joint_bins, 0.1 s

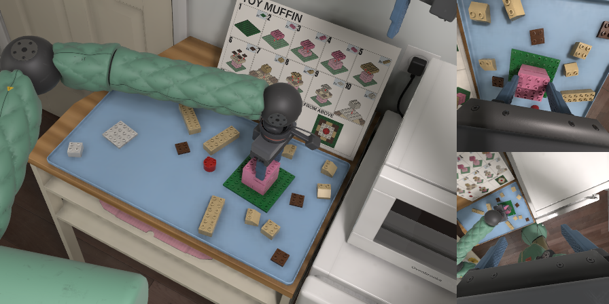R joints 3 137 29 95 143 -109 54, 519 -429 581, 0 0 -100, -48 -88 0, 110. L joints 103 7 -93 99 102 -87 -25, 630 -234 86, 0 0 -100, -90 44 0, 57. Torso joints 449. Camera -105 -216 1079, 60 6 -79, 17 -98 5

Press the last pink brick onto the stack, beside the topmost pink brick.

128 128 128 128 128 128 128 255 127 128 127 128 127 129 128 104 128
